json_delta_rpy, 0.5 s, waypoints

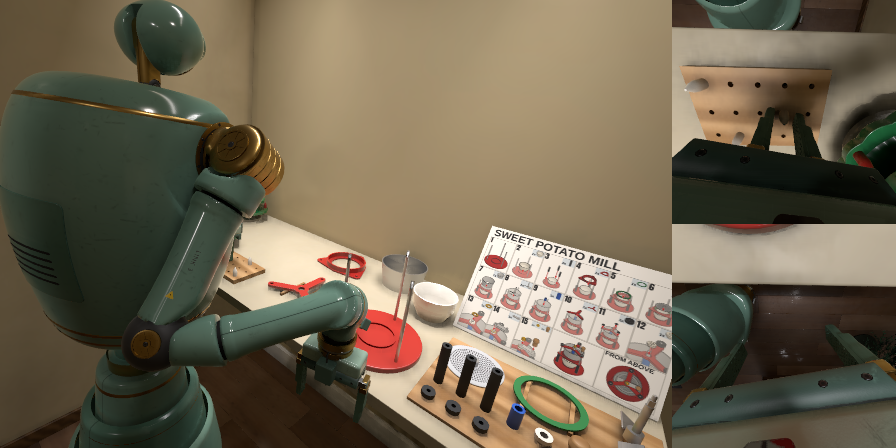R 60 -450 -1, 0 0 -100, 0 -100 0, 110. L 369 82 33, 0 0 -100, 44 90 0, 27. Base. Camera -387 -610 508, 87 37 -32, 42 -90 11

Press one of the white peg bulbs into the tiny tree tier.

{"left": {"position": {"x": 0.4, "y": -0.2, "z": -1.3}, "rotation": {"roll": -0.1, "pitch": -0.1, "yaw": 0.0}, "grip": 0.00}, "base": {"forward": 0.0, "left": -0.1, "turn_left": 0.0}}
